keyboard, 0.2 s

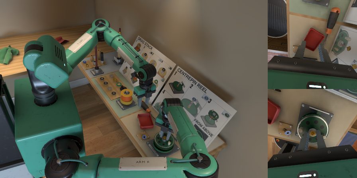R 210 862 698, 1 100 1, 86 0 -51, 23. L 103 819 885, 0 100 0, 85 0 52, 38. Base. Camera 949, 4 63 77, 100 -6 0

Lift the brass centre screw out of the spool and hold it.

R> r1 w1 e23
